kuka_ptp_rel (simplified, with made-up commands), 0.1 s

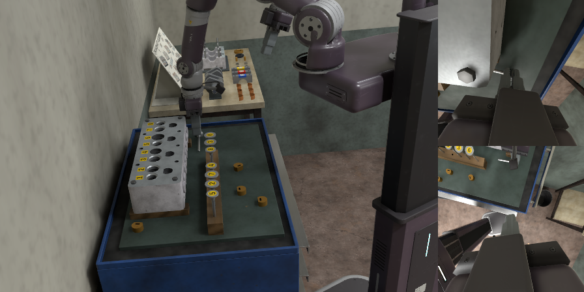R joints -43 24 13 105 40 26 -79, 344 160 272, 2 40 -92, 100 -4 0, 0. L joints 31 53 24 86 0 16 32, 405 397 44, 1 0 -100, 89 -46 0, 8. Torso joints 956. Base. Camera -854 950 736, 78 -39 -48, -48 -87 -8

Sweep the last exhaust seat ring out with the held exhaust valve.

R: PTP_REL {A1 -0.06, A2 -0.02, A3 -0.01, A4 0.03, A5 -0.04, A6 -0.03, A7 0.09}
L: PTP_REL {A1 1.04, A2 -0.67, A3 0.51, A4 0.91, A5 0.06, A6 -0.66, A7 -1.64}
L: GRIP(6.0)
